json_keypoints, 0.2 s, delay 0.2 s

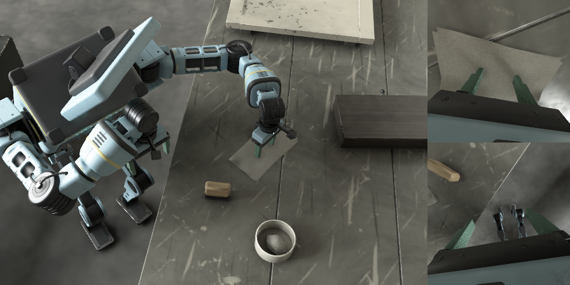R 430 31 204, 0 0 -100, 0 -100 0, 110. L 526 432 19, 0 -1 -100, 14 -99 1, 65. Camera 1145 -325 1347, -45 38 -80, 63 77 1
{"right": {"points": [430.0, 30.8, 324.1, 430.1, 96.2, 204.3, 429.9, -33.8, 203.9]}, "left": {"points": [526.2, 434.0, 138.5, 531.4, 390.5, 19.0, 519.9, 474.5, 18.0]}}

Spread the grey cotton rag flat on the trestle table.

{"left": {"points": [512.4, 431.4, 131.4, 516.7, 396.8, 11.6, 507.6, 464.0, 11.1]}}
